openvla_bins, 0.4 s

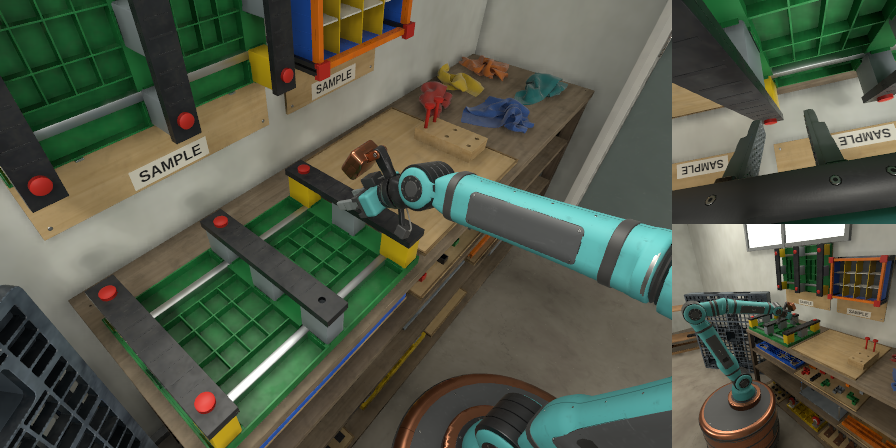R 33 -55 937, -60 7 80, -66 52 -54, 43. Camera 788, 1 -72 -70

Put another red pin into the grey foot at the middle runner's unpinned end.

171 72 186 130 127 129 99
